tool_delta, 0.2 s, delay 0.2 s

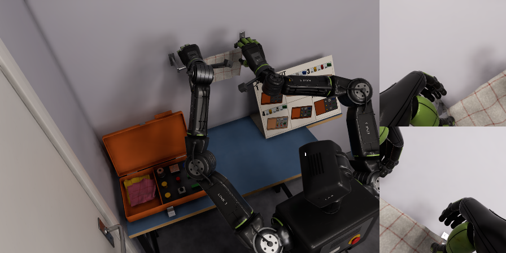R 99 661 1059, -32 40 86, -15 -91 38, 42, tips 15 18 125, 21 75 125, 4 75 125, -13 76 122, -28 78 109. L -83 642 1016, -17 74 65, 18 67 -72, 42, tips 15 -18 125, 21 -75 125, 4 -76 126, -12 -76 121, -27 -78 109. Base. Camera 1152, -10 69 71, 99 15 0

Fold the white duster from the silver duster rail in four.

R498501515500500500499t500500500i500500500m500500500r500500500l500500500 L504501516500500500499t500500500i500499501r500500500l500500500 B500500500
